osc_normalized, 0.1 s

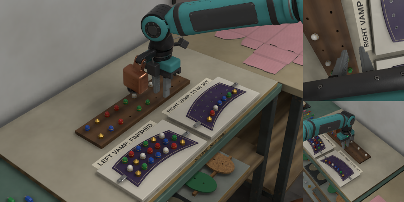R 555 321 873, 0 -1 -100, -94 -33 0, 26. Camera -405 901 1648, 70 -40 -59, -51 -86 -3

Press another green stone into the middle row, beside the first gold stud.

[0.014, 0.036, -0.015, 0.000, 0.000, 0.000, 0.53]
